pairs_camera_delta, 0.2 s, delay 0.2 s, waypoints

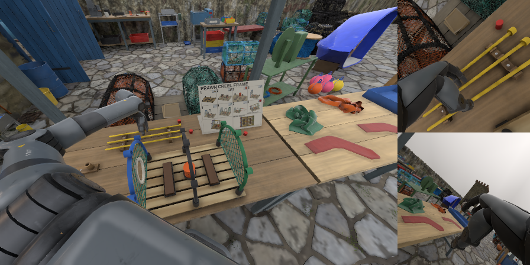R 634 189 266, 40 11 91, 44 -90 -9, 52, tips 16 0 124, 28 92 125, 6 44 75, -13 40 66. L -321 -8 779, 10 94 32, 19 29 -94, 47, tips 17 -15 123, 26 -78 125, 6 -79 125, -15 -79 121. Base. Camera 655, 0 -67 -74

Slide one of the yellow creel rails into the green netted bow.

R: position x=+1 y=+1 z=+0 grip=+1 thumb thumb_x=+0 thumb_y=+0 thumb_z=+0 index index_x=+0 index_y=+0 index_z=+0 middle middle_x=+0 middle_y=+0 middle_z=+0 ring ring_x=+0 ring_y=+0 ring_z=+0 | L: position x=-1 y=+24 z=+9 rotation rx=+0.2 ry=-0.3 rz=+0.3 thumb thumb_x=+0 thumb_y=+0 thumb_z=+0 index index_x=+0 index_y=+1 index_z=+0 middle middle_x=+0 middle_y=+0 middle_z=+0 ring ring_x=+0 ring_y=-1 ring_z=+0 | base forward=+1 left=+0 turn_left=+0.0
